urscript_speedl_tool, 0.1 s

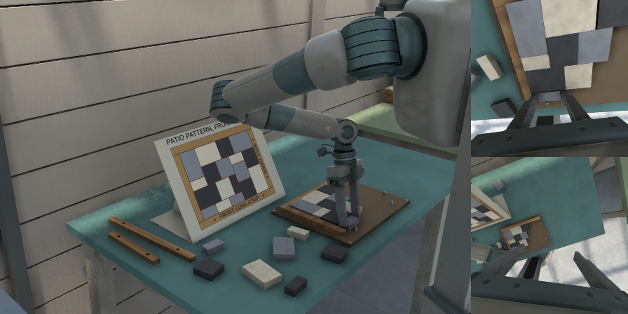R 496 270 1554, 0 100 0, 94 0 35, 128. L 339 712 1285, 12 97 -22, 68 8 73, 62. Base. Camera 1628, 0 38 93, 100 -1 0

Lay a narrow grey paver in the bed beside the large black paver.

speedl(in_tool([0.000, 0.000, 0.000, 0.00, 0.00, 0.00]), a=5) # right
rq_move(0) # right
speedl(in_tool([-0.009, 0.006, -0.016, 0.21, 0.54, -0.01]), a=5) # left
rq_move(131) # left
set_base([0.000, 0.000, 0.00])
